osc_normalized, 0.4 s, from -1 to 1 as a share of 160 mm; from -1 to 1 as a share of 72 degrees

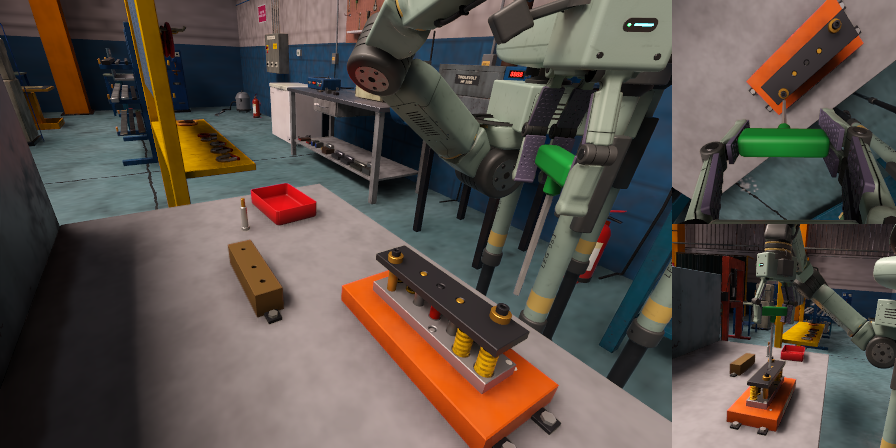R 323 430 270, 0 1 -100, -11 -99 -1, 74. Base. Camera 497 738 364, 8 -89 -45, -99 -10 3

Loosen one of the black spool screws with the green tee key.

[0.043, -0.003, -0.059, 0.000, 0.000, -0.163, -0.03, 0.000, 0.000, 0.000]
